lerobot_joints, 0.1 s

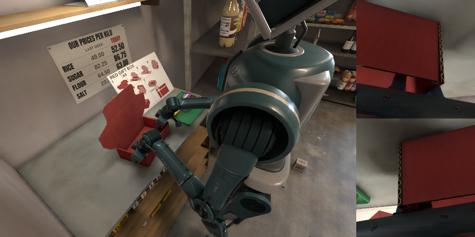R joints 24 9 -45 92 3 -79 39, 507 -45 28, 52 5 -85, -12 99 -2, 9. L joints 5 9 -17 108 -4 -78 26, 482 186 36, 55 5 -83, -12 99 -1, 26. Torso joints 479. Base. Camera 51 514 698, 37 -65 -66, -89 -46 -5
{"right_j1.pos": 23.9, "right_j2.pos": 8.9, "right_j3.pos": -44.9, "right_j4.pos": 92.0, "right_j5.pos": 3.0, "right_j6.pos": -78.5, "right_j7.pos": 38.6, "right_grip.pos": 8, "left_j1.pos": 4.7, "left_j2.pos": 9.2, "left_j3.pos": -17.4, "left_j4.pos": 107.6, "left_j5.pos": -3.6, "left_j6.pos": -78.4, "left_j7.pos": 26.5, "left_grip.pos": 24, "t1.pos": 479.0, "forward.pos": 0.0, "left.pos": 0.0, "turn_left.pos": 0.0}

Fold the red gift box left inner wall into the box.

{"right_j1.pos": 23.8, "right_j2.pos": 9.3, "right_j3.pos": -45.4, "right_j4.pos": 92.2, "right_j5.pos": 2.5, "right_j6.pos": -77.7, "right_j7.pos": 37.9, "right_grip.pos": 0, "left_j1.pos": 6.1, "left_j2.pos": 9.4, "left_j3.pos": -16.8, "left_j4.pos": 105.5, "left_j5.pos": -2.6, "left_j6.pos": -79.4, "left_j7.pos": 25.7, "left_grip.pos": 15, "t1.pos": 478.7, "forward.pos": 0.0, "left.pos": 0.0, "turn_left.pos": 0.0}
